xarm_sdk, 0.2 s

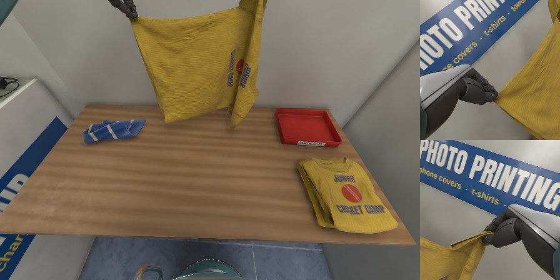R 669 -137 537, 44 43 -79, 87 0 48, 0, tips 14 39 125, 22 49 125, 4 46 125. L 670 204 456, 44 -17 -88, -83 30 -47, 0, tips 14 -46 124, 22 -48 125, 4 -45 124. Base. Head 0 50. Camera 138 0 580, 64 0 -77, 0 -100 0
right.set_servo_cartesian([668.5, -137.3, 537.0, 148.5, -21.8, 102.9])
right.set_gripper_position(0)
right.move_thumb(14.4, 38.6, 124.9)
right.move_index(21.6, 49.2, 125.3)
right.move_middle(4.1, 45.6, 124.8)
left.set_servo_cartesian([670.2, 204.3, 456.3, -151.6, -0.5, -110.0])
left.set_gripper_position(0)
left.move_thumb(13.9, -45.8, 123.6)
left.move_index(21.8, -48.4, 125.1)
left.move_middle(4.4, -45.5, 123.9)
base.move(0.0, 0.0, 0.0)
head.move(0.0, 50.0)

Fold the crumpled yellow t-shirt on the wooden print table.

right.set_servo_cartesian([688.9, -136.4, 542.0, 147.3, -21.5, 102.9])
right.move_thumb(20.2, 75.5, 104.5)
right.move_index(18.0, 23.8, 111.2)
right.move_middle(5.8, 35.1, 118.2)
left.set_servo_cartesian([689.2, 205.0, 461.4, -150.1, -0.3, -110.0])
left.move_thumb(20.0, -78.4, 105.6)
left.move_index(17.8, -24.8, 112.1)
left.move_middle(5.1, -36.8, 118.6)
